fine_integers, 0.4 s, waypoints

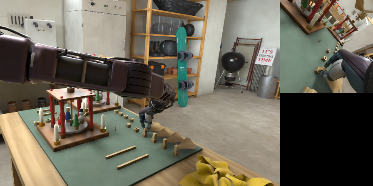R 567 -349 47, 9 -5 -99, 50 86 0, 2, tips 13 28 105, 13 48 105, 5 37 56, -8 34 50, -18 33 46. Base. Camera -209 -584 422, 91 32 -26, 34 -94 6
56676,-34887,4749,7926,29327,-426,209,1251,2804,10455,1329,4840,10539,522,3704,5610,-818,3388,5030,-1751,3327,4558,0,0,0

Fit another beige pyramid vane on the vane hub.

57260,-34018,7907,7789,29347,-471,0,1329,3500,10273,1414,4166,10330,519,3697,5521,-816,3489,4881,-1765,3462,4430,4,23,0
